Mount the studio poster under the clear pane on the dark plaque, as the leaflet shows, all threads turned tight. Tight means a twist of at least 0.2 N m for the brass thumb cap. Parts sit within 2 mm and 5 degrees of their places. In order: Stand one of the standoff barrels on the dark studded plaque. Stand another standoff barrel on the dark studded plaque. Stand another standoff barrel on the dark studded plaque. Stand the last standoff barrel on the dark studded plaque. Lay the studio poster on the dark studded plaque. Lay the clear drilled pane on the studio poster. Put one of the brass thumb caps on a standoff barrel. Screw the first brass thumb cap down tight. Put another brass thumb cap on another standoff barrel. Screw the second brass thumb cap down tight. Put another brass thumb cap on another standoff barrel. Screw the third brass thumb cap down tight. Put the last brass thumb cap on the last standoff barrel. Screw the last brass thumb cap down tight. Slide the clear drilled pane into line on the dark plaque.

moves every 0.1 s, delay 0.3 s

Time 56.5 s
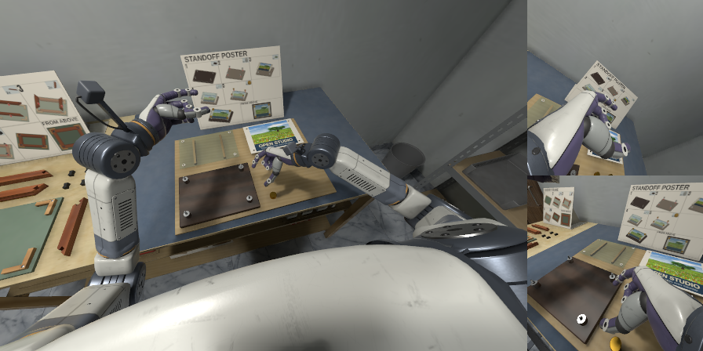C556 R500624337446579472454501589041t515506625i521588625m506536572r491535564l480536558e608607289 L461569351586516549550493414039t515494624i521412625m505469581r492475585l482471589e414625256 E485556

R530500549501507498500 L512537534493505518500m500497496r500498495l503500495
R530500548500507498500 L512537532492505518500r499498495l503500495
R530500548500506498500 L512538530492505518500r499498495l502500495
R529500548500506498500 L512540529493505517500r499498495l502500495
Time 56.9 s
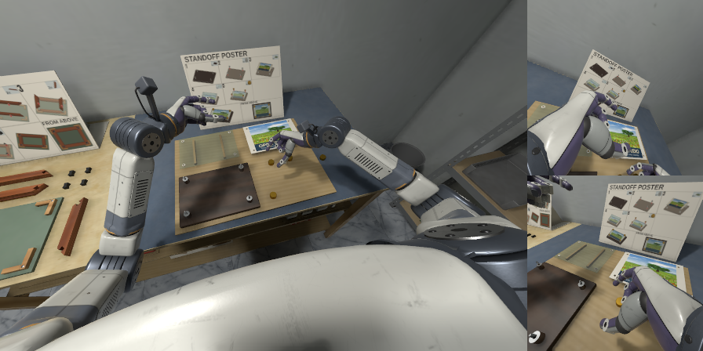C556 R512625357446581475461502592041t515506625i521588625m506535572r491535564l480536558e610602293 L466585364582540541546496411041t515494624i521412625m505466574r492474578l482471583e413620264 E485556

R529500548501506498500 L512541528494504516500r499497496l502500495e506486522
R530501548501506498500 L511543526494504515500r499497496l502499495e500481522
R530504548501506498500 L510544523494504515500r499497496l502499495e502482520
R529511547500506498500 L508545521495504514500r500497496l502499495e509487517
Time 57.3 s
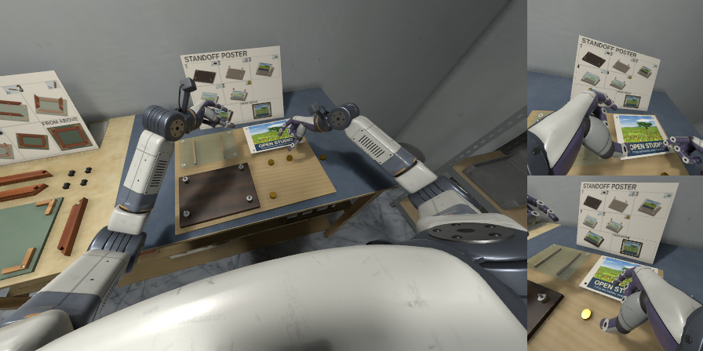C556 R524625376446582480468503595041t515506625i521588625m506535572r491535564l480536558e608599298 L470601376572562530540498408042t515494624i521412625m505464572r491472571l482472577e414613274 E485556

R527518544500505498500 L508547519495503512500r500497496l501499495
R524524538500504499500 L506544516496502509500l501498496
R519526532501503499500 L505539513498501506500l501498496
R513522523 L504529508l501498496
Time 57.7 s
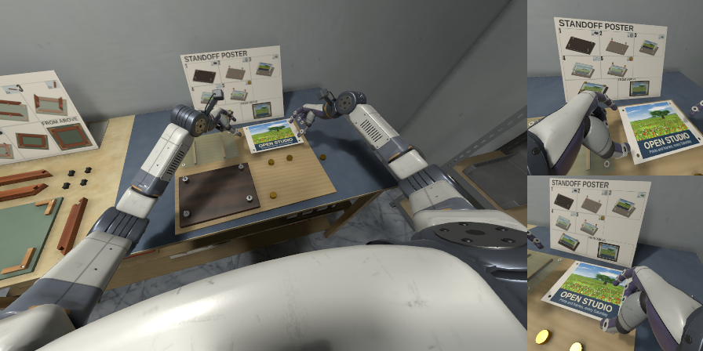C556 R536626396447583484476503597041t515506625i521588625m506535572r491535564l480536558e602598305 L474619385560578520534498406042t515494624i521412625m505464572r491468566l482471572e416607282 E485556

R508515515 L503519505500500501500l500498496
R505508508 L501510502l500498496
R503504504 L500505501l500498496
L500503501l500498496
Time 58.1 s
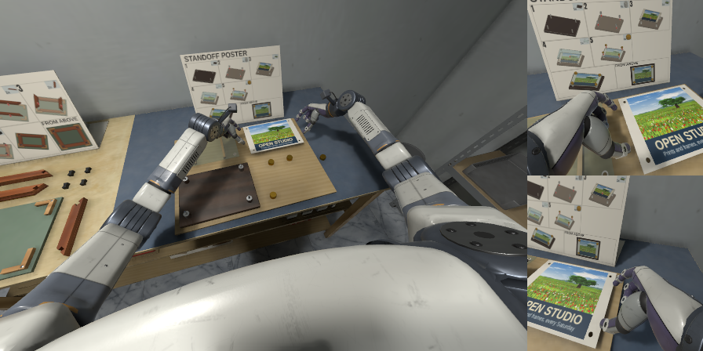C556 R544635409447584486480503598041t515506625i521588625m506535572r491535564l480536558e594597312 L476634390553584515532497405042t515494624i521412625m505464572r491466563l482469567e422606285 E485556

Ll500498496
L500500500l500498497
R500501500
hold
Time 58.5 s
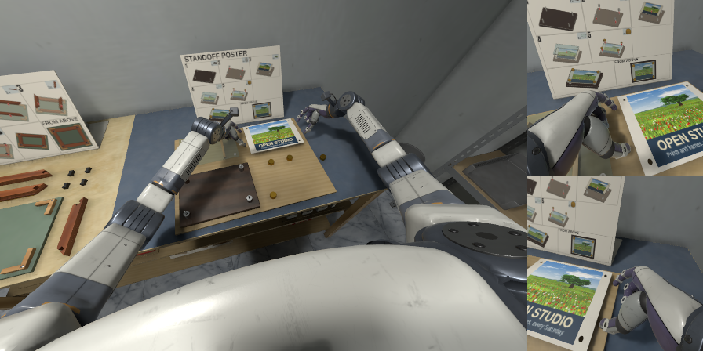C556 R545637411447584487480503598041t515506625i521588625m506535572r491535564l480536558e592597313 L476638391552584516532497405042t515494624i521412625m505464572r491466563l480467562e424607285 E485556

hold
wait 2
R500503500 L501503500
R499507499 L502507500
R498509499 L503509500
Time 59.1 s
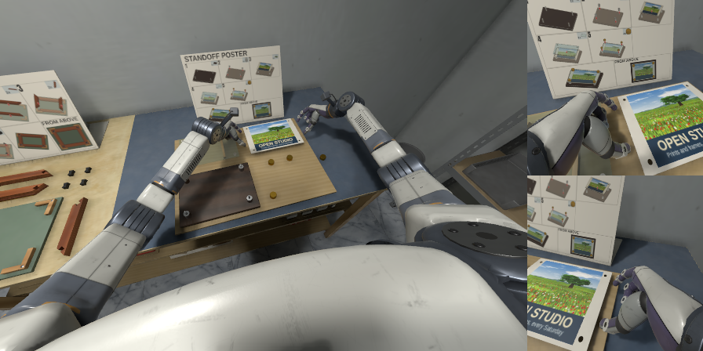C556 R545638411447584487480503598041t515506625i521588625m506535572r491535564l480536558e592597313 L476638391552584516533497405042t515494624i521412625m505464572r491466563l480465559e424607285 E485556

R498509499 L503509501
R497507499 L503507501
R497505499 L503506501
R496502499 L503502501
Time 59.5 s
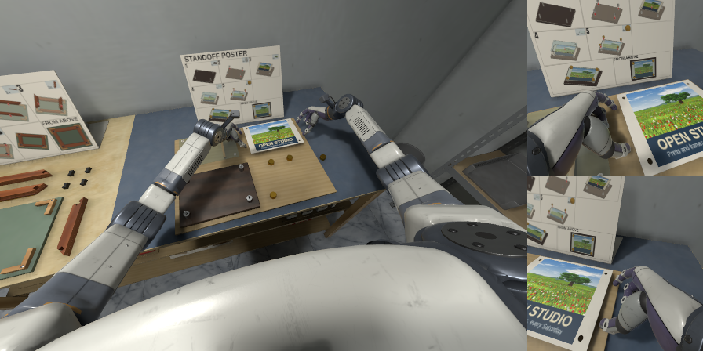C556 R545640411447584487480503598041t515506625i521588625m506535572r491535564l480536558e592598313 L477640391552584516533497405042t515494624i521412625m505464572r491466563l480465559e425608285 E485556

R496500499 L504500501
R494500499 L505500501
R494500499 L506500502
R495500498 L505500502
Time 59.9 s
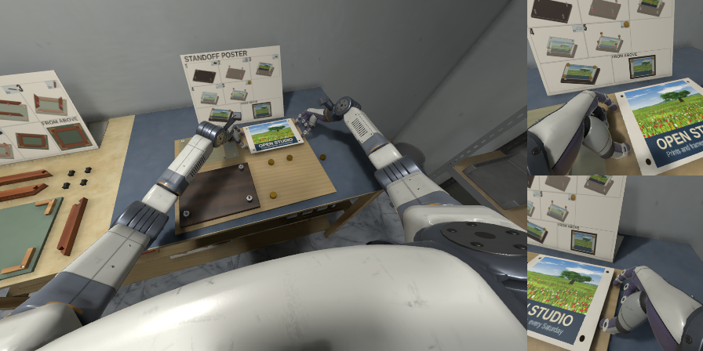C556 R544642410447584487480503598041t515506625i521588625m506535572r491535564l480536558e591599313 L478642392552584515533497406042t515494624i521412625m505464572r491466563l480465559e426608285 E485556

R496500498t502500499 L505500502
Rt502500499 Lt502500500i501501501
R496501499i502499501 L504500500t505500500i502501501
Rt501499500i502498501 Lt507500500i503501501
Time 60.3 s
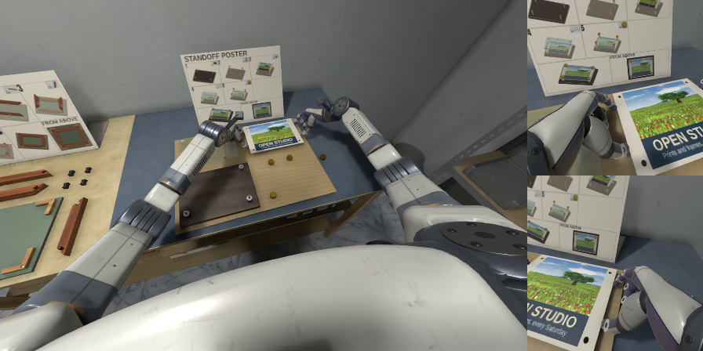C556 R542642410447584487480503598041t513506624i520588625m506535572r491535564l480536558e591600313 L479642392552584516533497406042t513494624i520412625m505464572r491466563l480465559e427607286 E485556

Rt501501501 Lt508500500i504501501
Rt502502501i502497500 Lt508500500
R496496499t502503501 L505495500
R496489499 L505487500
R494478497 L503477499
R492469494 L501469496e490492504
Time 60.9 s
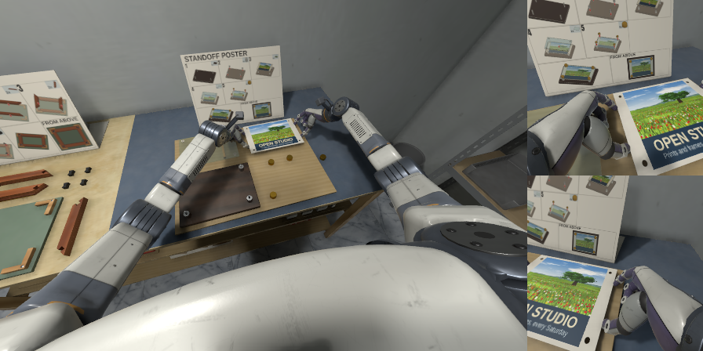C556 R542642410447584488481503598041t512506624i520588626m506535572r491535564l480536558e591600312 L479642392552584516533497406042t516495624i522412626m505464572r491466563l480465559e428608286 E485556

R486468486 L495467488
R478474475 L487472477
R470485466 L479484467
R467493461 L476492463
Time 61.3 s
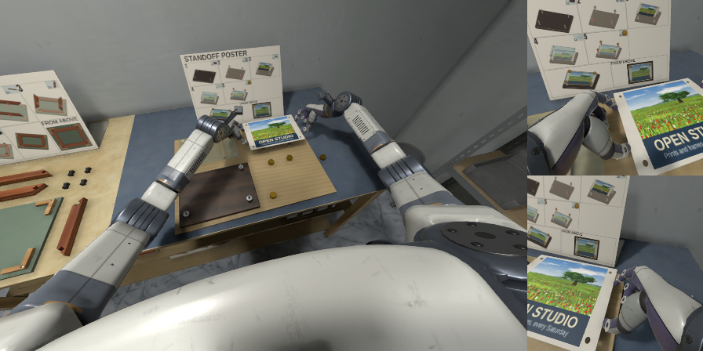C556 R542635409448584487481503598040t511507624i520588625m506535572r491535564l480536558e593598312 L479635392552584516533497406042t516495624i522412626m505464572r491466563l480465559e425606286 E485556

R466498460e513506484 L475498462
R466501459 L475500461
R466501460 L475500462
R465501459 L474500461
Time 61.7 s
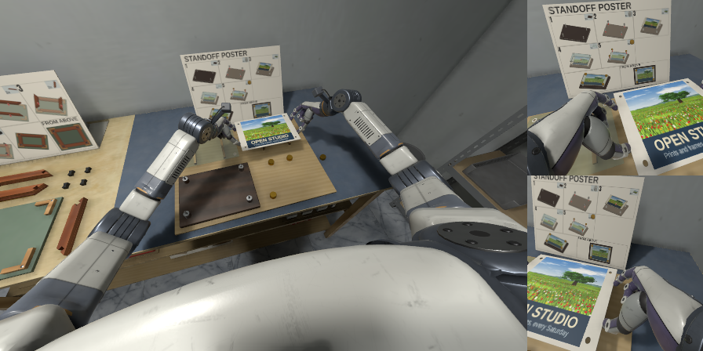C556 R533627399448584488481503598040t511507624i520588625m506535572r491535564l480536558e599599307 L470627381552584516533498406042t516495624i522412626m505464572r491466563l480465559e414609279 E485556

R466500460 L474500462
R466500459 L474500461e469498464
R466500459 L475500461
R466500459 L474500461
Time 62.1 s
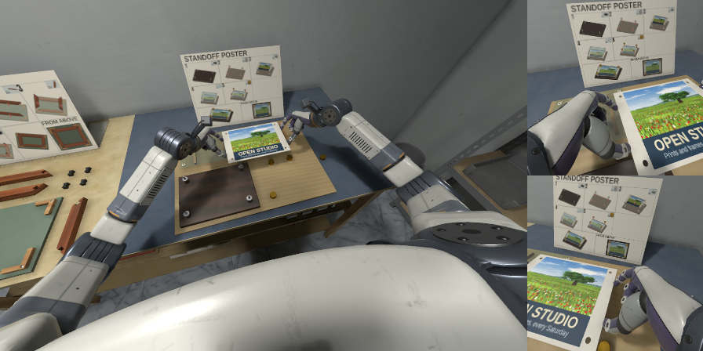C556 R522627384448584488481503598040t511507624i520589625m506535572r491535564l480536558e603601302 L459627366552584516533498406042t516495624i522412626m505464572r491466563l480465559e402612266 E485556

R466501459 L474500461
R466501459 L474500462
R466501460 L475500462
R467501460 L475501462
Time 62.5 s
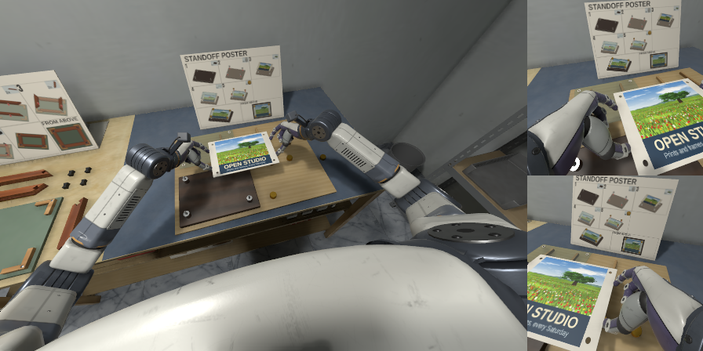C556 R510627369448584488481503598040t511507624i520588625m506535572r491535564l480536558e602605298 L447628351552584516533498406042t516495624i522412626m505464572r491466563l480465559e390611250 E485556

R468502462 L477502464
R472502466 L481503469
R477503473 L485503475
R482502480 L491502482
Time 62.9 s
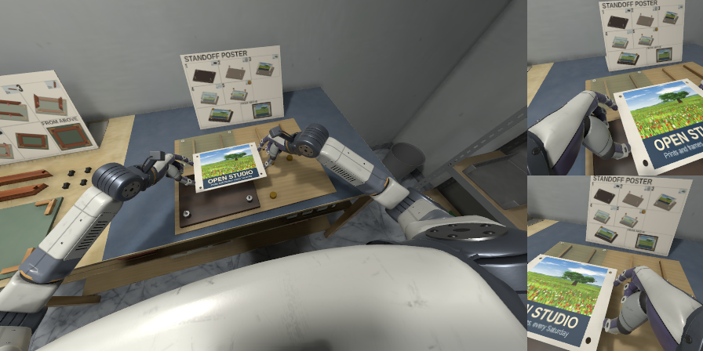C556 R499628354448584488481503598040t511507624i520588625m506535572r491535564l480536558e598611295 L436628336552584516533498406042t516495624i522412626m505464572r491466563l480465559e380606233 E485556

R487502485 L495501488
R491501490 L499501493
R493501494 L501501496
hold
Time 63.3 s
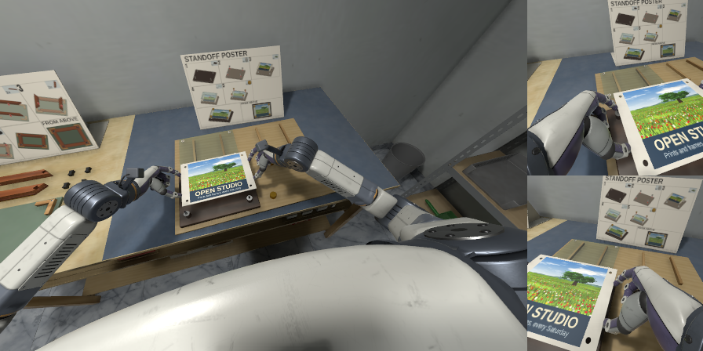C556 R491629344448584488481503598040t510507624i520588625m506535572r491535564l480536558e593616293 L428629326552584516533498406042t516495624i522412626m505464572r491466563l480465559e373598221 E485556

L504499500
hold
hold
R496499497
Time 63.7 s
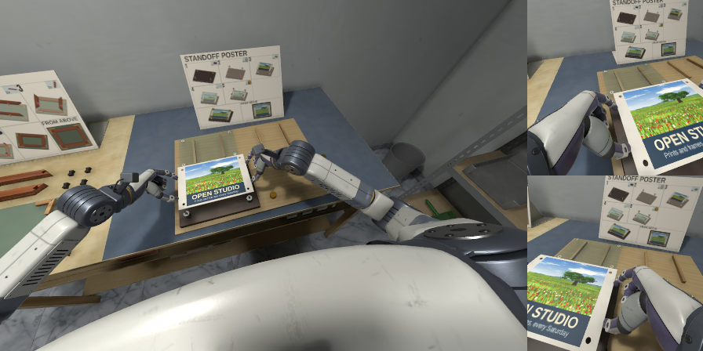C556 R489629342448584487481503598040t510507624i520589625m506535572r491535564l480536558e591617292 L426629324552584516533497406042t516495624i522412626m505464572r491466563l480465559e372596218 E485556

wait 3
R497499494 L505500496
R497499490500499500500 L506500493500501499500
R498500487 L506501490
R498501487 L506502489
R497502489 L505503491500501498500
R497502492500499500500 L505503494
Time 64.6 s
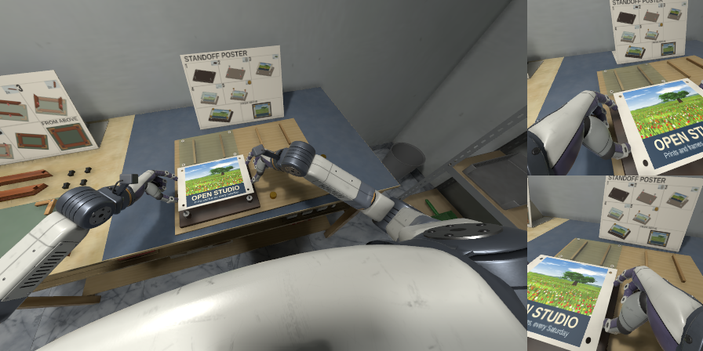C556 R489629340448584487481503598040t510507624i520589625m506535572r491535564l480536558e592617292 L427629322552584516533497406042t516495624i522412626m505464572r491466563l480465559e372595217 E485556

R497503495 L505504498
R496503497 L505504500
R496504498 L504505500
R496504498 L504504500
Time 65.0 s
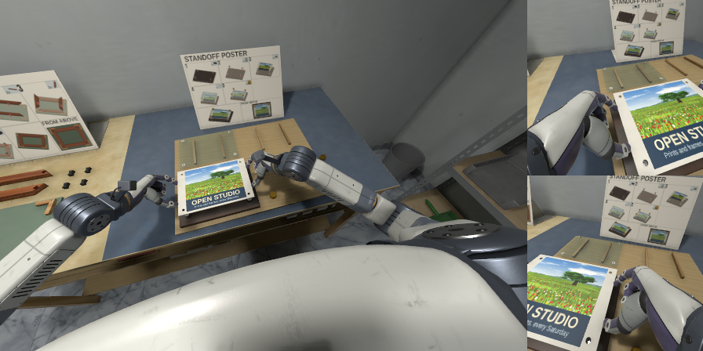C556 R490630337448585487481503598040t510507624i520589625m506535572r491535564l480536558e592618290 L427630319553583516533497406042t516495624i522412626m505464572r491466563l480465559e371593214 E485556

R496505497 L505505500
R496505497 L505504500
R496506498 L505505500
R496506498 L505506500
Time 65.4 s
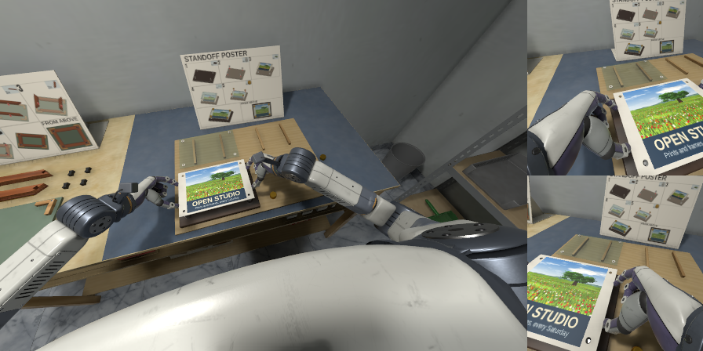C556 R490631337449585487481503598040t510507624i520589625m506535572r491535564l480536558e593618289 L427632319553583516533497406042t517495624i522412626m505464572r491466563l480465559e371594213 E485556

R496506498 L505506500
R496505497 L504505500
R496504497 L504504500
R496503497 L504504500
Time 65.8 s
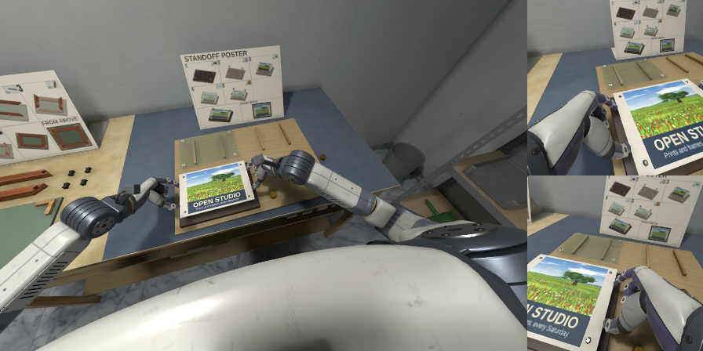C556 R490634337449585487481503598040t510507624i519589625m506535572r491535564l480536558e593619288 L427634319553583516533497406042t516495624i522412626m505464572r491466563l480465559e372595213 E485556

R496502498
hold
hold
hold
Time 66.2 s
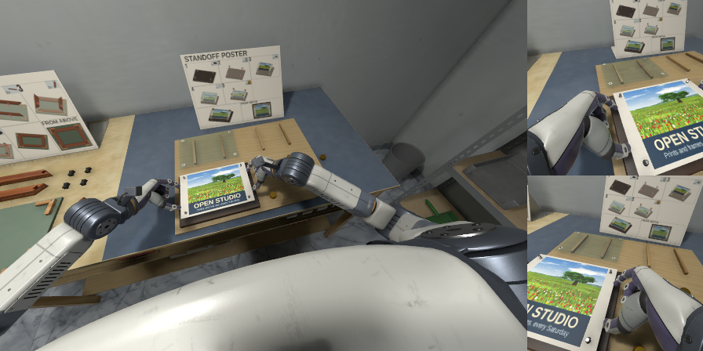C556 R490635337449585488481503598040t510507624i519589625m506535572r491535564l480536558e593619287 L427636319553583516533497406042t516495624i522412626m505464572r491466563l480465559e372596213 E485556

R498500498 L503500499
R499500498 L502500499
R501500499 L500500499
R502500500 L498500499
R504499500e507495501 L496499498
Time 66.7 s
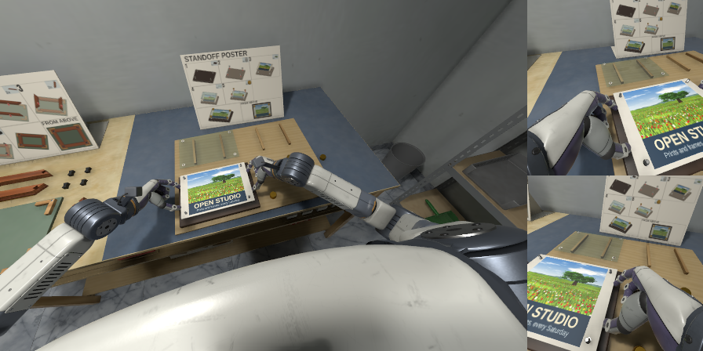C556 R490635337449585487481503598040t511507624i520588625m506535572r491535564l480536558e593619287 L427636319553583516533497406042t517495624i522412626m505464572r491466563l480465559e372596213 E485556

R505498501t502497500i500501500l500500501 L495498498t493499500i496498498
R505498501t502496500i499502500 Lt488498500
Rt502497500i499502500 L498499499t491499500i497499499
Lt499500500
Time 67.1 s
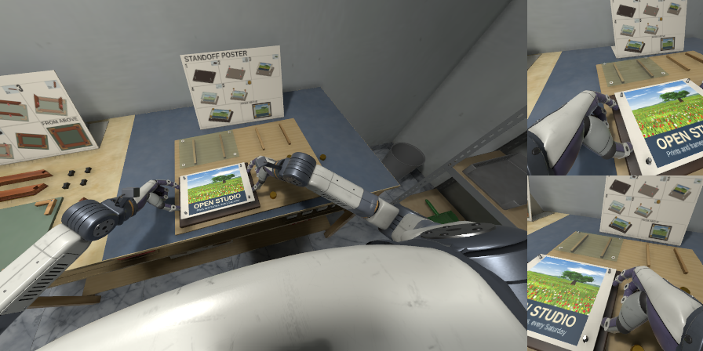C556 R491635337448585487481503598038t513508625i522586626m506535572r491535564l480536558e595618287 L426636318553583515532497405042t521495624i524413627m505464572r491466563l480465559e372594212 E485556

Lt504501500i501501500
Li501501500
hold
Lt501500500
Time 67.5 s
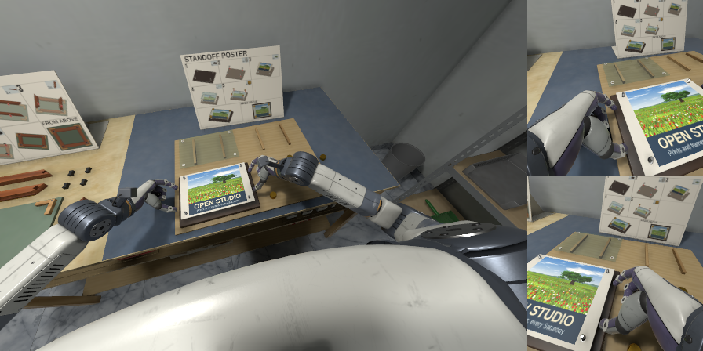C556 R492635337448585487480503598042t515505625i521588626m506535572r491535564l480535559e596617287 L425636318554583515532497405042t512494624i520411625m505464572r491466563l480465559e371593212 E485556

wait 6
R498494508 L497494508
R495488517 L494487517
R491485532 L489484531
R487488543 L486487541
R485492551 L483491549
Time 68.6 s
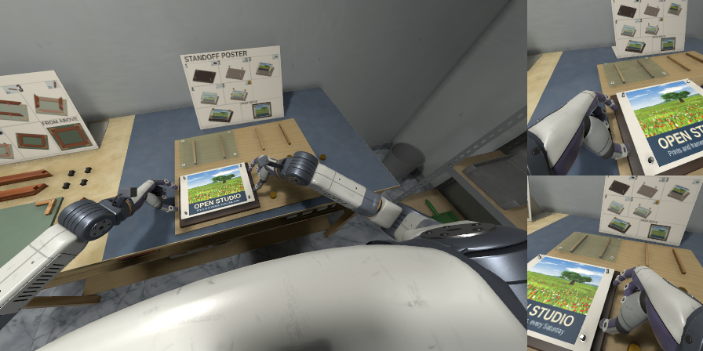C556 R492634338448585487480503598042t515505625i521588626m506535572r491535564l480535559e596617288 L425635319553583515532497405042t514495624i521412625m505464572r491466563l480465559e371593213 E485556

R484497553 L482496552500500501500
R484499553500500501500 L481499553
R484500553 L482500553
R485503553 L482503552
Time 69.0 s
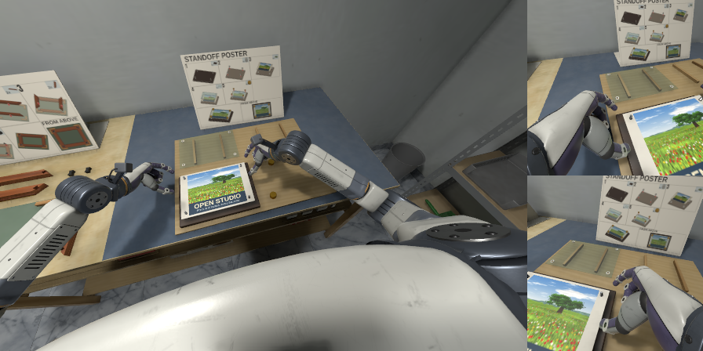C556 R487630353448585487480503598042t515505625i521588626m506535572r491535564l480535559e588615299 L420630333554583515532497405042t514495624i521412625m505464572r491466563l480465559e372597225 E485556

R485508552 L482507551500499501500
R487514546e474489519 L484514545
R489518537501500501500 L488517536
R494516524 L492516524
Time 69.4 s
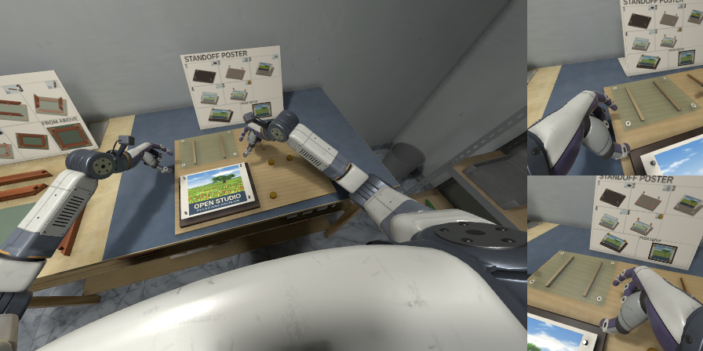C556 R481630374448584486480504598042t515505625i521588626m506535572r491535564l480535559e576612309 L412630354553583515532497405042t514495624i521412625m505464572r491466563l480465559e378601243 E485556

R496512514 L495512514
R498507507 L496508507
R499505504 L498504504
L499502502
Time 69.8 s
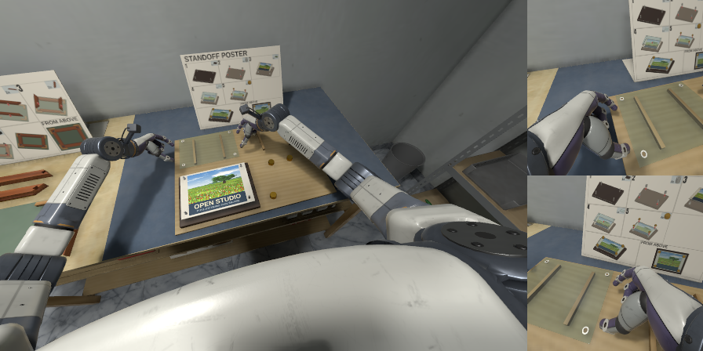C556 R476636389447584486479503598042t515505625i521588626m506535572r491535564l480535559e567608315 L408635369553584515532496405042t514495624i521412625m505464572r491466563l480465559e384602256 E485556

hold
hold
hold
hold
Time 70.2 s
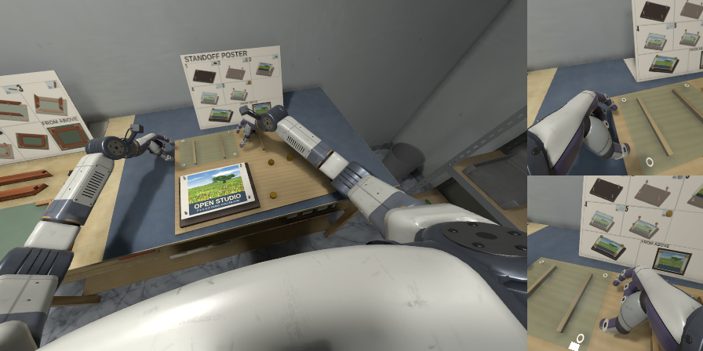C556 R476638391447584487480503598042t515505625i521588626m506535572r491535564l480535559e565608315 L407638372552584515532497405042t514495624i521412625m505464572r491466563l480465559e386602258 E485556

R499503500 L500503500
R498506499 L500506500
R497509499 L501508500
R498509499 L502508500
R497507499 L503507500
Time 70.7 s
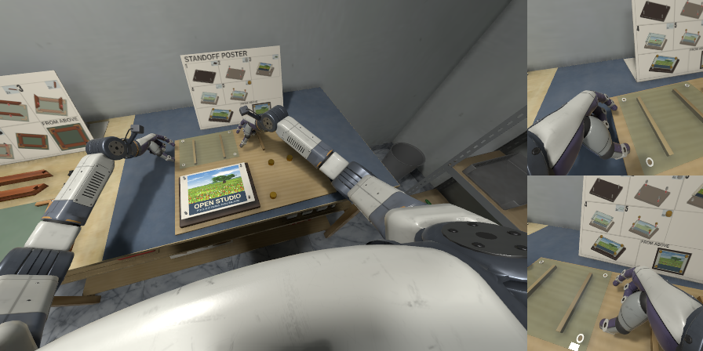C556 R476638391447584487480503598042t515505625i521588626m506535572r491535564l480535559e565608315 L407638372552584515533497405042t514495624i521412625m505464572r491466563l480465559e386602258 E485556

R497505499 L504505501
R496502499 L504503501
R495501499 L505501501
R494500498 L505500501
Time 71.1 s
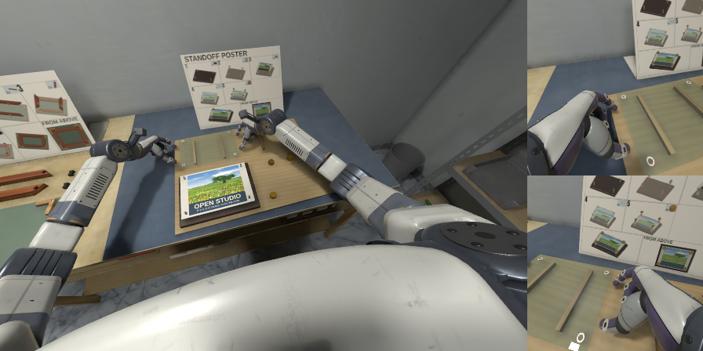C556 R475641391447584487480503598042t515505625i521588626m506535572r491535564l480535559e564609315 L407641372552584515532497405042t514495624i521412625m505464572r491466563l480465559e387604258 E485556

R494500498 L505500502
R495500499t500501500 L505500502
R496500499 L505500502t501500500
R496500499t502502500i501499500 L505500501t503500501i501499501
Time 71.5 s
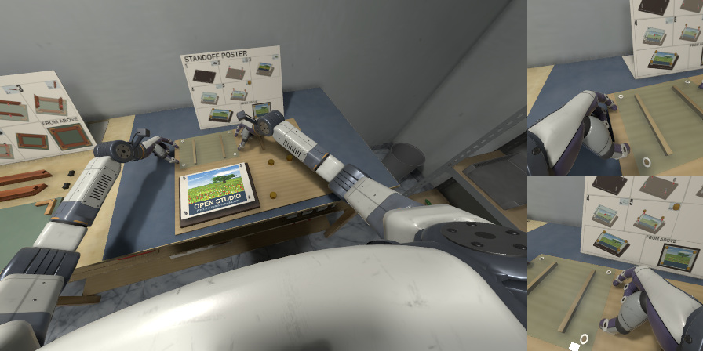C556 R473642390447584487480503598042t515505625i521588626m506535572r491535564l480535559e563610314 L409642372552584515532497405042t514495624i521412625m505464572r491466563l480465559e387604259 E485556

Rt502501500i502499500 Lt505500501
Lt507499500i503500501
R497500499500500500500 Lt509500500i504500501
Rt501500500 Lt508500499i505501500
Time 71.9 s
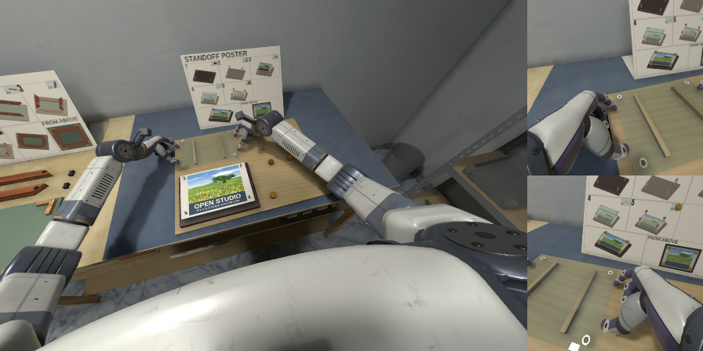C556 R472642390447584487480503598042t513505624i520588625m506535572r491535564l480535559e562610315 L410642373552584515533497406042t513495624i520412625m505464572r491466563l480465559e388604259 E485556

hold
R496495498 L505495501
R496487498 L505487501
R497476496 L505477499501501500500
R498467491 L507468494
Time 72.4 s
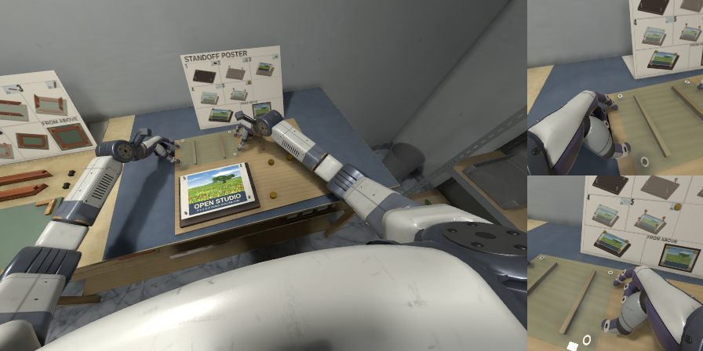C556 R473642391448584487481503598042t512505624i520589625m506535572r491535564l480535559e562610315 L410642372552584515533497406042t516494624i523412626m505464572r491466563l480465559e388604259 E485556

R501467481 L510467484
R506475468 L515474470
R510486456 L518486459e483498467
R512493451 L520494454e483498463
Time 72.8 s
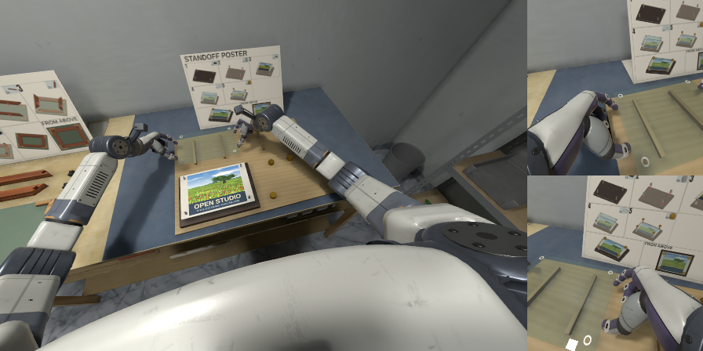C556 R473634389448584487481503598042t511505624i520589625m506535572r491535564l480535559e563608315 L410634371551584516533498406042t517495624i523412626m505464572r491466563l480465559e386602258 E485556

R512498450e529510480 L521499453
R512500451 L521501453
R512501450 L521501453
R512500450 L520500454
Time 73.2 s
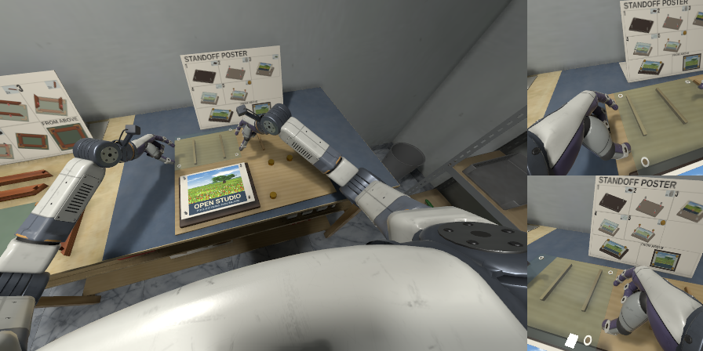C556 R478627375448584488481502598042t511505624i520589625m506535572r491535564l480535559e573611311 L415627357551584516533498406042t517495624i523412626m505464572r491466563l480465559e379601246 E485556

R511501453 L519501456
R509502458 L518502461
R507503467 L515503469
R504503475 L513503477
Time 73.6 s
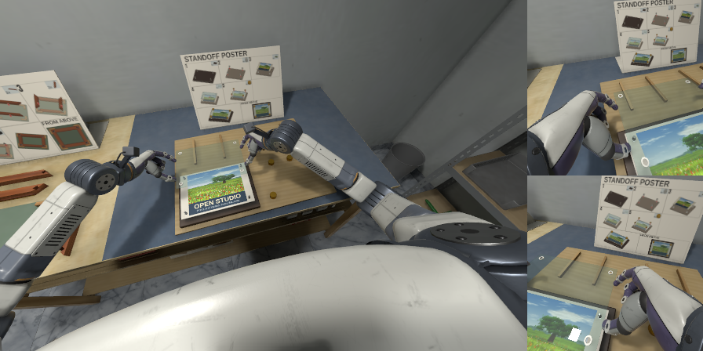C556 R484628357448584488481502598042t511506624i520589625m506535572r491535564l480535559e584615302 L421628339551584517533498406042t517495624i523412626m505464572r491466563l480465559e374599231 E485556

R501502483 L510503485
R499502488t503501501i502498501 L508502491
R498501493t502502501i502497501 L506501496t498500501i497500500
Rt502503501i502496501 Lt497500501i496500499
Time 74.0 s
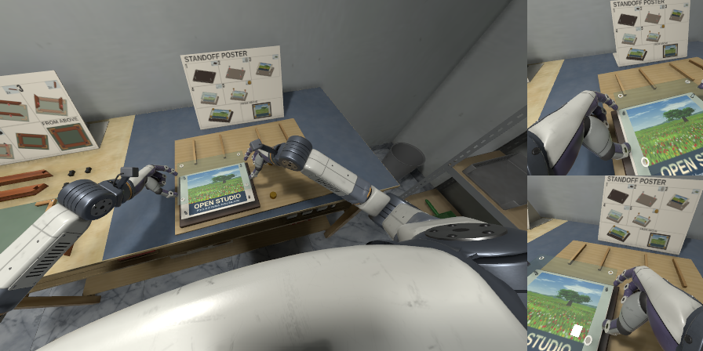C556 R488629344448584488481502598042t511506624i520589625m506535572r491535564l480535559e590617294 L425629326551584516533498406042t516495624i523412626m505464572r491466563l480465559e372596220 E485556

Rt502502500 Lt496499502i495500499
Rt501499500i502498500 Lt500499502i498500499
Lt505499501i502500500
Rt504498500i502501500 Lt510499500i507499501
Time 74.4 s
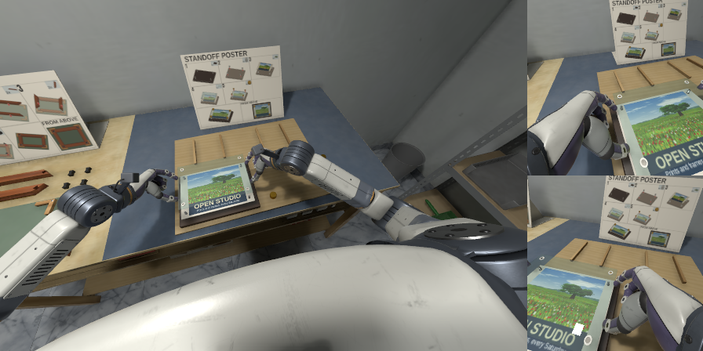C556 R489629341448584487481503598040t510507625i519588626m506535572r491535564l480535559e591617293 L426629324551584516533498406042t513495624i519412625m505464572r491466563l480465559e372595218 E485556

Rt503499499i502502499
hold
Lt507500500i502501500
Rt501499500i502498500 Lt509500500i501502500
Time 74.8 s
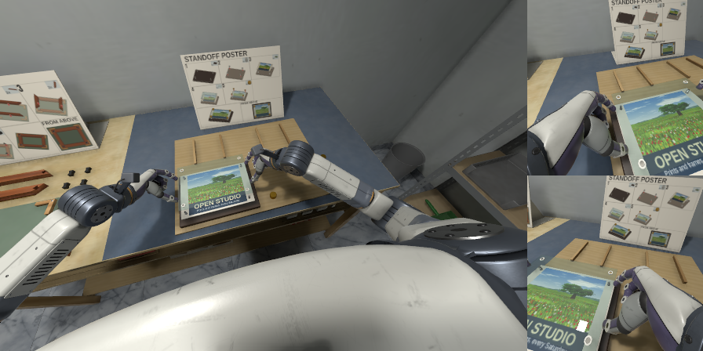C556 R488629341448584487481503598041t510506624i520589626m506535572r491535564l480535559e591617293 L427629324551584516533498405041t511494625i518412625m505464572r491466563l480465559e372595218 E485556

Rt501498500i502497501 Lt510500500i501503500
R497499497 L504499499t512500500
R498499494 L504499496499500499500t512499500i500502501
R499498490499499500500 L505499493t512499500i500500501
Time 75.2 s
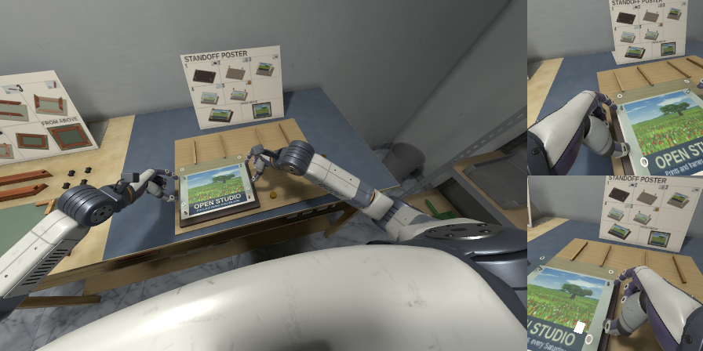C556 R489629341448584487481503598041t510507623i519590624m506535572r491535564l480535559e591617293 L426629324551584516533498406042t515494625i521412625m505464572r491466563l480465559e372595218 E485556

R499499488498499500500 L506500490498500499500
R499500487498499500500 L506501489
R498502489 L505502492
R498502492 L505502495499499498500
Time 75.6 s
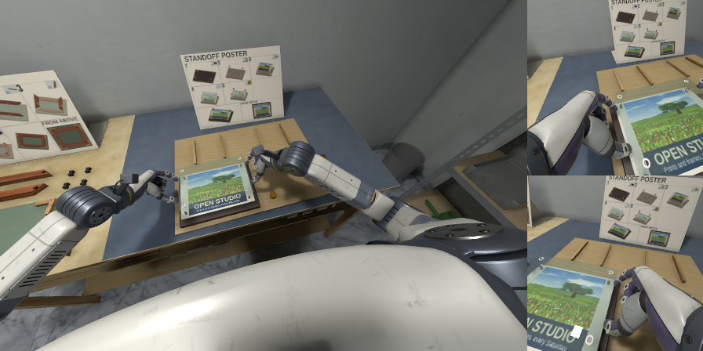C556 R489629340448584487481503598041t509506623i519590625m506535572r491535564l480535559e592617292 L427629322552584515532497405042t517496625i521414626m505464572r491466563l480465559e371594217 E485556

R498503495 L504503498
R497504496 L504504499
R497505497 L503504500
R496504497 L503504501
